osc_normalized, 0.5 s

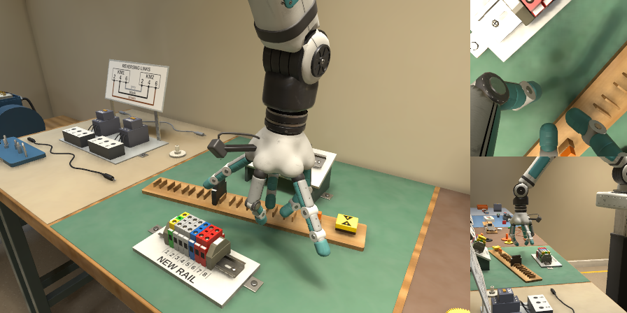R 589 -198 924, 3 9 -100, 88 -47 -2, 33, tips 0 -24 147, 112 -37 129, 15 20 147, -14 20 147, -113 -37 129. Camera 144 -244 1220, 89 21 -41, 23 -97 -1

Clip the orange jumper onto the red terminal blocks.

[0.369, -0.411, -0.061, -0.125, 0.023, 0.363, 0.66, 0.000, 0.007, -0.003, 0.001, -0.003, -0.006, 0.001, -0.005, -0.003, -0.003, -0.002, -0.003, 0.002, -0.002, -0.001]
